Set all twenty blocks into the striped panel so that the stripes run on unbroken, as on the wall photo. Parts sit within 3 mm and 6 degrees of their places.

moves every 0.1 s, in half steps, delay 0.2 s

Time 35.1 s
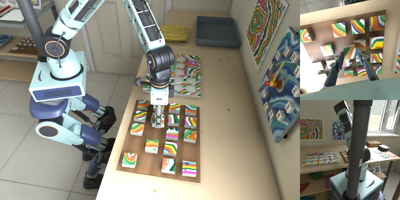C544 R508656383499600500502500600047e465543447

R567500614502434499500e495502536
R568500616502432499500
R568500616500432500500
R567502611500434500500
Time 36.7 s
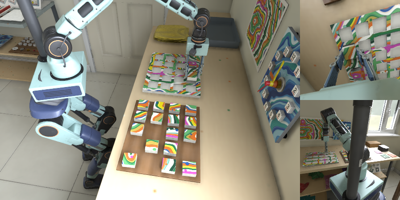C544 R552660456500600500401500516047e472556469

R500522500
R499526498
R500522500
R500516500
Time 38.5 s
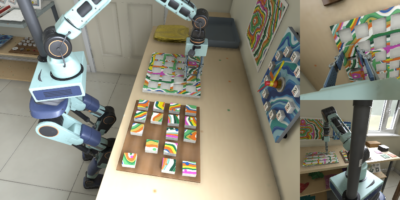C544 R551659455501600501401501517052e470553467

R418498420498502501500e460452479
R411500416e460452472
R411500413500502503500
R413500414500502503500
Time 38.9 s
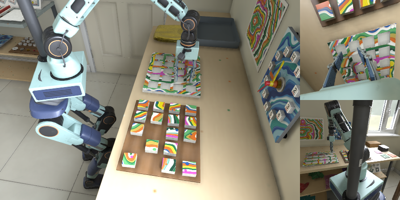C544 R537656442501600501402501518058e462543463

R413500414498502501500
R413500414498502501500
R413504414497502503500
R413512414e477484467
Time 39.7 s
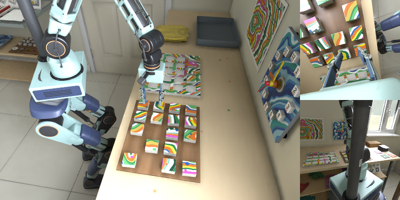C544 R498658405501600500402501521058e447529447

R476508478
R491502492
hold
hold
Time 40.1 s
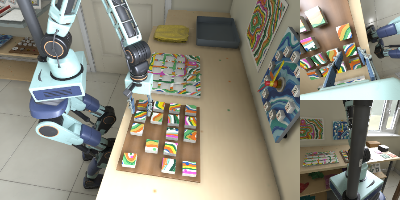C544 R488661395500600501402500521058e446529441

hold
R501514502
R501524502
R501528502
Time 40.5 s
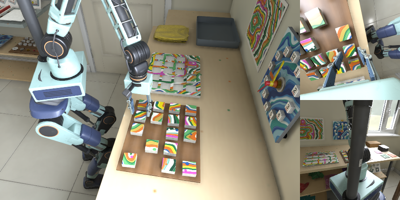C544 R488661395500600500402499521058e446529441

R500522500499502498483
R500514500
R500506500500500500500
R500502500
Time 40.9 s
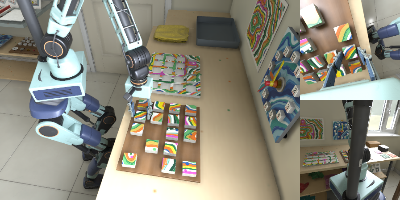C544 R488666395500600500402500522058e450531440

hold
hold
R500502500500500500492
R500496500
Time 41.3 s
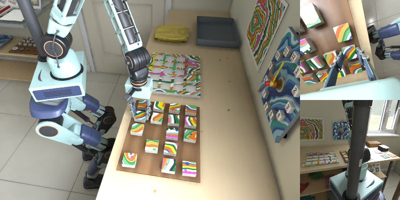C544 R488667395500600500402500522047e450531440

R500486500
R504468502500504500500
R509454508500510500500
R521452519500526500500
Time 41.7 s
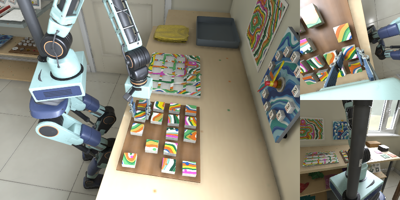C544 R488666395500600500402500522047e449530440

R534460527501546502500
R547476536501566502500e517512544
R557492541500580500500e532522552
R559500544500586500500e536526551
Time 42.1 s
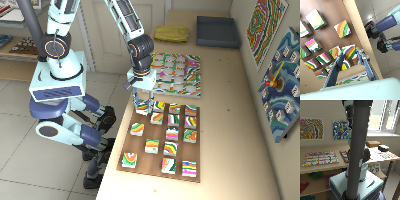C544 R492656399500600500409500541047e445528445

R559500544502588499500e535528549
R559500544502588499500e533532551
R558500545500588500500e532536552
R556502544500588500500e532538552
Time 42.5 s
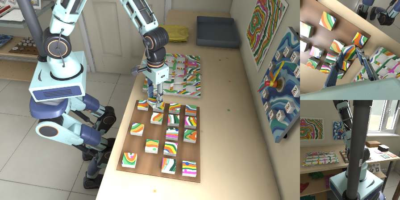C544 R505655408499600500450500586047e453533456

R558502543500590500500e530542550
R559500544500590497500e528544547
R559500544500590497500e526546546
R559500544500588500500e528548542
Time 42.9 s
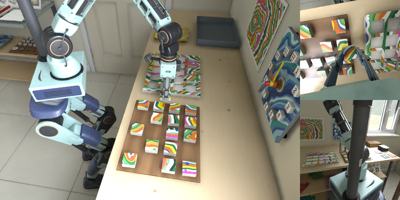C544 R517655417499600500513500599047e460542467

R558502543500588500500e527550537
R558502543502590499500e526552533
R558504545502590499500
R556510544500588500500
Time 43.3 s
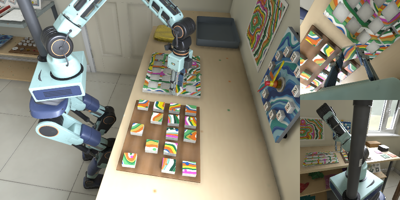C544 R530655426499600499571501570047e466553477

R558514543500584500500
R551516538502572499500
R542516530500556497500e519542510
R528512520500536497500
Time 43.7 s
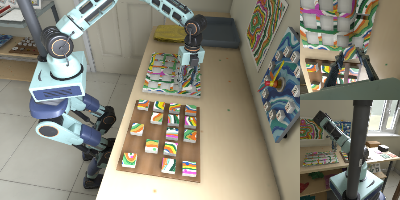C544 R543657436499600500599501512047e472565481

R516508513500516500500
hold
hold
R500498500502500499500
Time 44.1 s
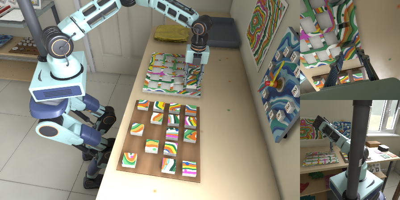C544 R550660441499600500599501484047e475571483

hold
R500502500
R500512500
R500522500501500502500
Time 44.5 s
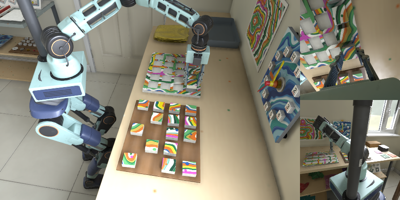C544 R550660441500600501599501483047e475571482

R500524500
R500522500
R500516500
R500510500500500500510
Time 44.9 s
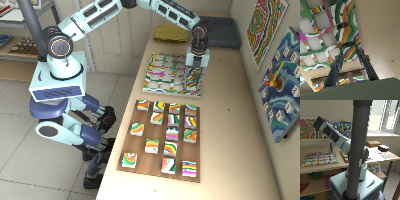C544 R550664441499600501599502483047e476573482

R500504500501500502504
hold
hold
hold
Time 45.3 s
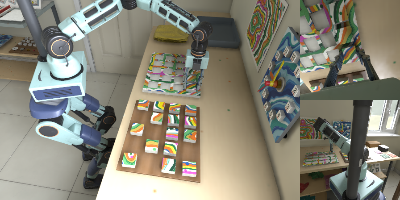C544 R550666441498600502599502483051e477574481

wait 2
R500486500
R500472497
R499460493
R496460480500500500507
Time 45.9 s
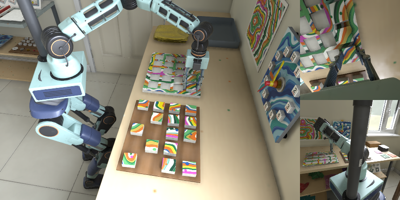C544 R550665441498600502599502483051e477573481

R492470448e503490482
R489484417499500498500
R485496391
R480500372
